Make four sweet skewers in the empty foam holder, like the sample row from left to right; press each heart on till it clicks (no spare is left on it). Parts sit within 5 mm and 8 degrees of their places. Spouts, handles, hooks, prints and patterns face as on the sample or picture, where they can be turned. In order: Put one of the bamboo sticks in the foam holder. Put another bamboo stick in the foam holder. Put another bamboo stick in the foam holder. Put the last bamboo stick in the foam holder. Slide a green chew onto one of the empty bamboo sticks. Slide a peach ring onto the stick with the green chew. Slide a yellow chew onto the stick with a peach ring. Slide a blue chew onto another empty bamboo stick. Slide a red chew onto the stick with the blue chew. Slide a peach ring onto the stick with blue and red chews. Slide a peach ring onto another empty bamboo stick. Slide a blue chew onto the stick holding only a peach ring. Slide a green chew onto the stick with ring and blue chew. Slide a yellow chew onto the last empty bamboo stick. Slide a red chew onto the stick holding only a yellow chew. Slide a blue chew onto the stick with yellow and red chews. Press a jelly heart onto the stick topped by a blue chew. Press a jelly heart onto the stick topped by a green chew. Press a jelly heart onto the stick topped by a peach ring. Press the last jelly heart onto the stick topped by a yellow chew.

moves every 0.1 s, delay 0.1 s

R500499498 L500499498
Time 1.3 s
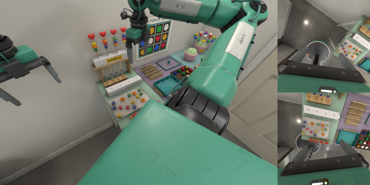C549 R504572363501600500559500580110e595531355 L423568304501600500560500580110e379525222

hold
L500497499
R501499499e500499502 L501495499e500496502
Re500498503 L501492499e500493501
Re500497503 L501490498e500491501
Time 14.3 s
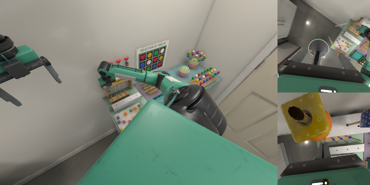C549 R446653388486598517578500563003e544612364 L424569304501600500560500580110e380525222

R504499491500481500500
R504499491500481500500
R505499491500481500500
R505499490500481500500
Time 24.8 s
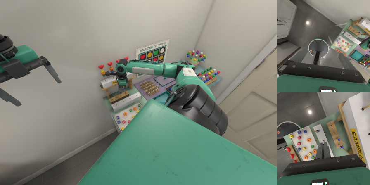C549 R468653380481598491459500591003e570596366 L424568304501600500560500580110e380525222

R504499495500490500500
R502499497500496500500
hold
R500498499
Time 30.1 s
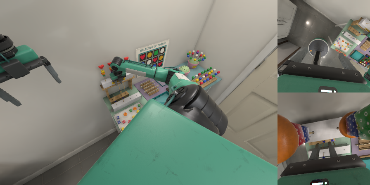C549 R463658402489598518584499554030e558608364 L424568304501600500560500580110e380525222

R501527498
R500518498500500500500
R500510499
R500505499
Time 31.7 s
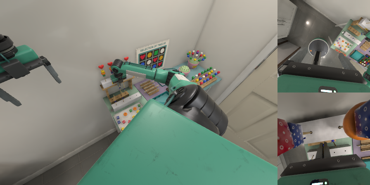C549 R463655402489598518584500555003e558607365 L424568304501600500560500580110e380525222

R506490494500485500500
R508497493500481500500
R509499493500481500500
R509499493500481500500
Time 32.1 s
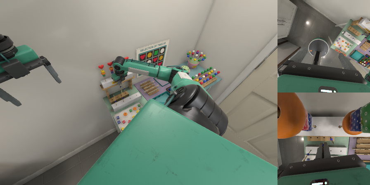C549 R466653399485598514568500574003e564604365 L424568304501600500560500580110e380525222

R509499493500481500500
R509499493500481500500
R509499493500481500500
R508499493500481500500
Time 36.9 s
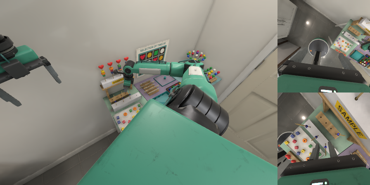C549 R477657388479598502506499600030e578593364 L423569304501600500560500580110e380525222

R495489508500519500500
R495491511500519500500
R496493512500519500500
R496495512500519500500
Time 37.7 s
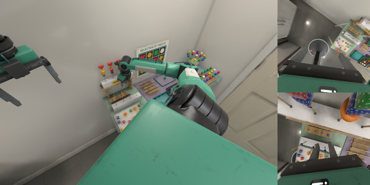C549 R473652399483598512559500581030e571598365 L424569304501600500560500580110e380525222

R497495513500519500500
R497495513500519500500
R497495512500519500500
R498496511500517500500
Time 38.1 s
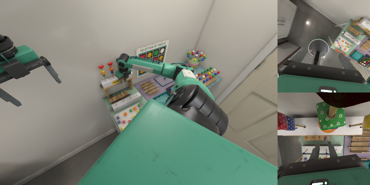C549 R472650405488598516579500561030e567601366 L424569304501600500560500580110e380525222

R499497506500511500500
hold
hold
hold
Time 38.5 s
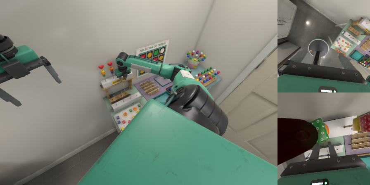C549 R472650407489598517585500553030e565602366 L424569304501600500560500580110e380525222

hold
R501510500501499500500
R502522501
R502531500
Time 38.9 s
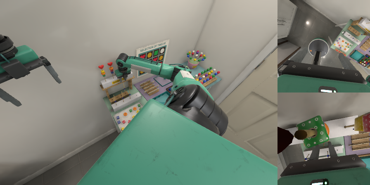C549 R472654408489598518584499554030e565603365 L424568304501600500560500580110e380525222

R502532500
R501527499
R500518499
R500510498
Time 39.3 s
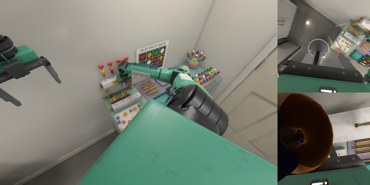C549 R472666408489598518584499554030e564607363 L424569304501600500560500580110e380525222

R500505499
R501501499
hold
R500498498500500500470
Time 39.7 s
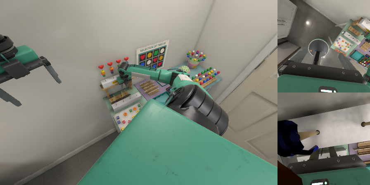C549 R472668408489598518584499554030e564608363 L424569304501600500560500580110e380525222

hold
hold
hold
R501496499
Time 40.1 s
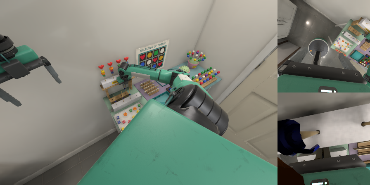C549 R472668408489598518584499554003e564608363 L424569304501600500560500580110e380525222

R500484499
R500472498
R501467498
R502469497500498500500
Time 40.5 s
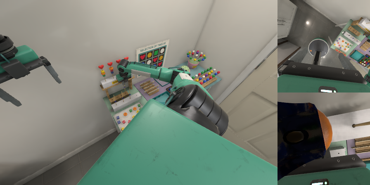C549 R472659408489598518584499554003e565605364 L424569304501600500560500580110e380525222

R505479496500491500500
R508490495500485500500
R510497494500482500500
R511498495500481500500
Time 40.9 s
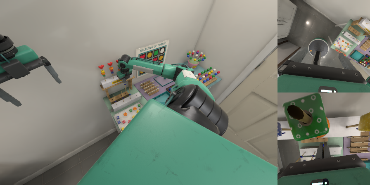C549 R475653406486598516573499569003e570600365 L424569304501600500560500580110e380525222

R511500494500481501500
R510499494500481501500
R511499494500481500500
R511498494500481500500
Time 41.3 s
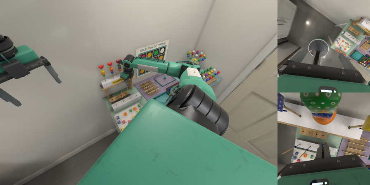C549 R479654405482598511550500586003e576595364 L424568304501600500560500580110e380525222

R511499494500481500500
R511499494500481500500
R511499494500481500500
R511499494500481500500
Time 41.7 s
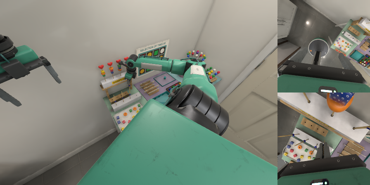C549 R484654403479598505524500597003e581589364 L423569304501600500560500580110e379525222

R511499493500481500500
R511499493501481500500
R511498494501481500500
R512499494500481500500
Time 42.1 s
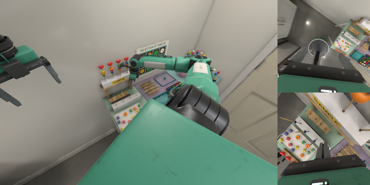C549 R488654400479598500496499600003e585585364 L423569304501600500560500580110e379525222

R512499494500481500500
R512499494500481500500
R511499493500481500500
R511499494500481500500
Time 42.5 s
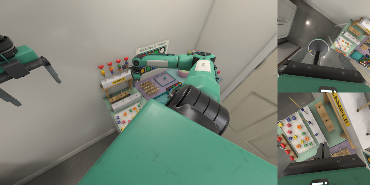C549 R493654398479598494469500595003e587580363 L423569304501600500560500580110e379525222

R511498494500481500500
R511499494500483500500
R508499496500490500500
R503499497500496500500
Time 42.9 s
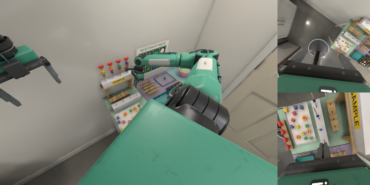C549 R497654397481598489448500585003e589577363 L423569304501600500560500580110e379525222

hold
hold
R501505499
R501510498501500499500
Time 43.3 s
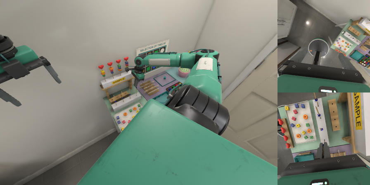C549 R497655397481598489447500585003e589577363 L423569304501600500560500580110e379525222

R501512498
R500511498
R501516499
R501521499e495512500
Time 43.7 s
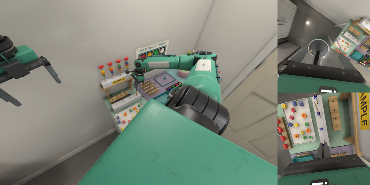C549 R497660396482598489447500585003e588581363 L423568304501600500560500580110e379525222

R502522499
R502519499
R502513499
hold
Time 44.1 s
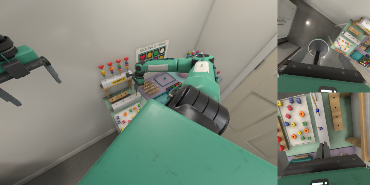C549 R498667397482598489447500585003e587584363 L423569304501600500560500580110e380525222

hold
R502504498501500499526
hold
R501502499
hold
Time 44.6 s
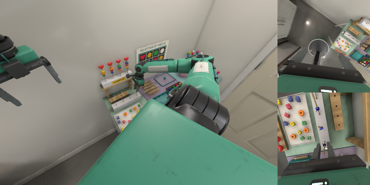C549 R498668396482598489447500585029e587584362 L423569304501600500560500580110e380525222

R499495498500502500500
R495490497500508499500
R491485497500515498500
R490482496499518498500
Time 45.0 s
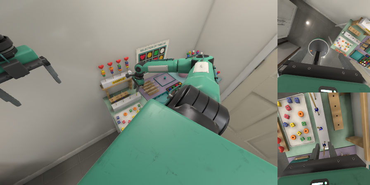C549 R496666396483598491454500589029e586584363 L423568304501600500560500580110e379525222

R489482494499519498500
R489483492499519497500
R490485490499519497500
R494492486499519497500
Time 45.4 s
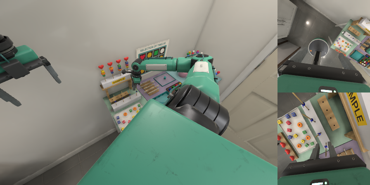C549 R492659394484599494480503598029e585584363 L423568304501600500560500580110e379525222

R498500483500519498500
R503508483499519498500
R507512485499519497500
R509515487499519497500
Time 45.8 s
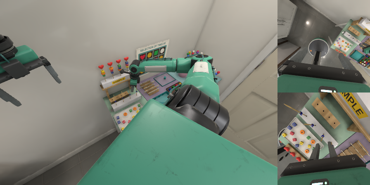C549 R492660388486599497508504600029e586584363 L423568304501600500560500580110e380525222

R509516489499519498500
R510516490499518498500
R510515490500518497500
R510516490500519497500
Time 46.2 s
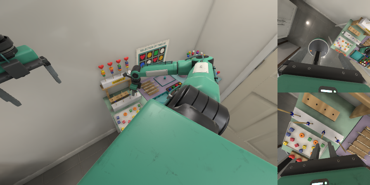C549 R495668384490599499535504593029e587585362 L423568304501600500560500580110e379525222

R510516490499519497500
R510517491499519497500
R510516491499519497500
R510517491499519498500
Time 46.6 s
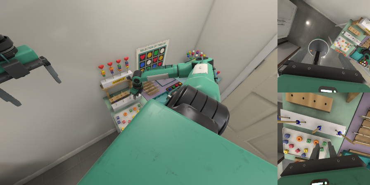C549 R499675380494600500560503580029e588588361 L423568304501600500560500580110e379525222

R510517491500519498500
R509517491500519497500
R507517491499518497500
R506517492499518498500
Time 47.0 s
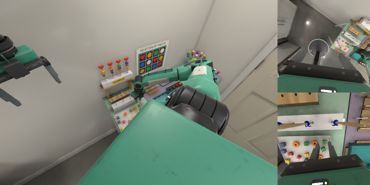C549 R503682377498600501580501560029e588592359 L423568304501600500560500580110e379525222

R504515493500516498500
R502508495500510499500
hold
R501499499
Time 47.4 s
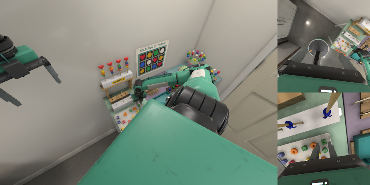C549 R505688375500600500590500544029e588595358 L423568304501600500560500580110e379525222

hold
R500500499
R500506500
R500511501501501500500
R500511501
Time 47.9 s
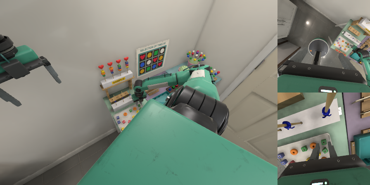C549 R505690375500600500590500544029e587597358 L423568304501600500560500580110e379525222

R500508499
R500505499
R501504499
hold
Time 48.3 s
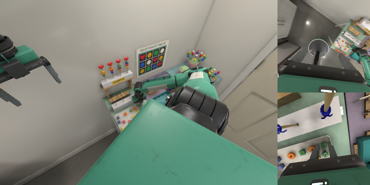C549 R505694376500600500590500543029e587599357 L423568304501600500560500580110e379525222

hold
R500499498500500500489
hold
hold
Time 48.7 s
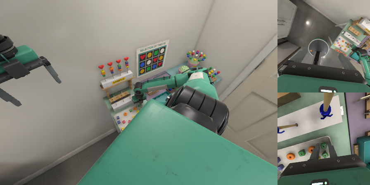C549 R505694375500600501590499543019e587599357 L423568304501600500560500580110e379525222

hold
R500497499
R500484499
R498469499
R489459497500499500500
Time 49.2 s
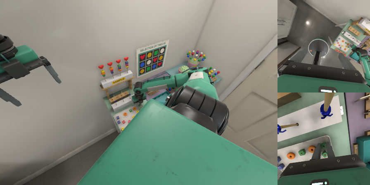C549 R505690375500600500590499543020e588595358 L423569304501600500560500580110e379525222

R478455495500498500500
R468456495500497500500
R462458495500497500500
R458461494500497500500
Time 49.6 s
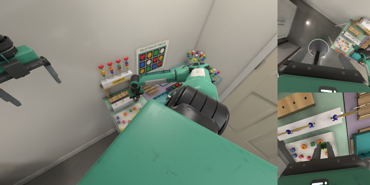C549 R494672374500600501589499546020e582597361 L423568304501600500560500580110e379525222

R457463494500497500500
R456464495500496500500
R455464496500496500500
R455466495500497500500
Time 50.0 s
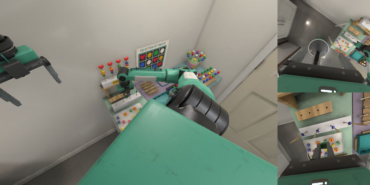C549 R476657372500600501586499550020e566605364 L423568304501600500560500580110e380525222

R456468495500497500500
R464473496500497500500
R475481497
R488490498500499500500
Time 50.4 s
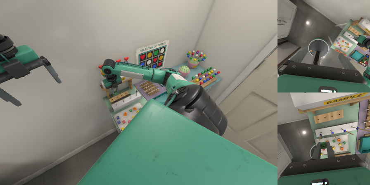C549 R459645371501600500584499554020e549609366 L424569304501600500560500580110e380525222

R496496498
hold
hold
R501510499500500501500
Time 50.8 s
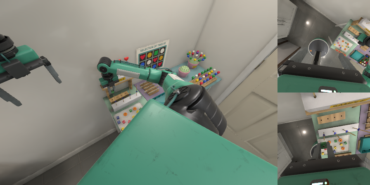C549 R457643371501600500584499555020e547609366 L424568304501600500560500580110e380525222

R502520500500501501500
R503520500
R501515499501500501500
R501518498
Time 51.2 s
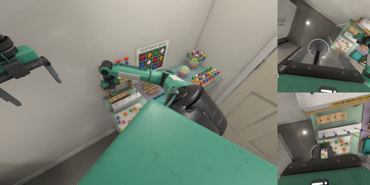C549 R458650372500600500584500554020e549611364 L424568304501600500560500580110e380525222

R500524498
R500534498
R500540499
R501535499
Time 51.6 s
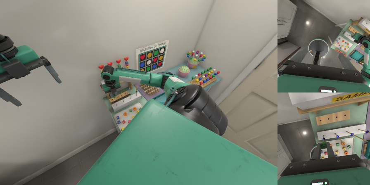C549 R457661372499600501584500554020e550615362 L424568304501600500560500580110e380525223

R501526498
R501514498
R501506498
hold
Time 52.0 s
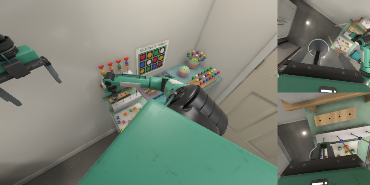C549 R457670372499600501584501554020e550617361 L424569304501600500560500580110e380525222

hold
R501501498500500499509
hold
hold
hold
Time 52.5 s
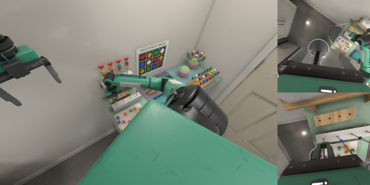C549 R458670372499600501584500554020e550617361 L424568304501600500560500580110e380525222

hold
hold
R500500499
hold
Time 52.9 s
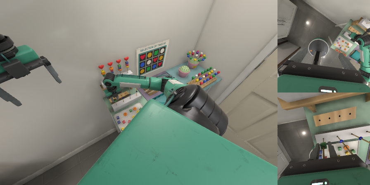C549 R458671371500600501584500554029e550617360 L424568304501600500560500580110e380525222

R504498492
R512497480e512497500
R521501471500500500510
R529510468
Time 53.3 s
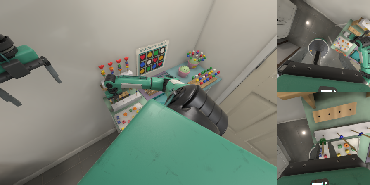C549 R462671365500600501584500554030e556616360 L424568304501600500560500580110e380525222

R532523471
R531535479
R525538486
R516532490
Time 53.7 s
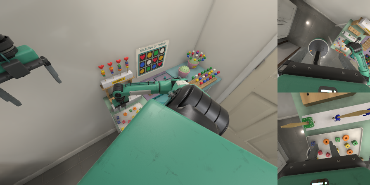C549 R474684356500600500584500554039e567617356 L424568304501600500560500580110e380525222

R509520494
R504508496
R501501498
hold
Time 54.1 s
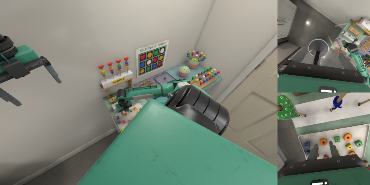C549 R477689354500600500584500554039e568618355 L424569304501600500560500580110e380525222

hold
R499506500
R498513501
R499513500
R500509499
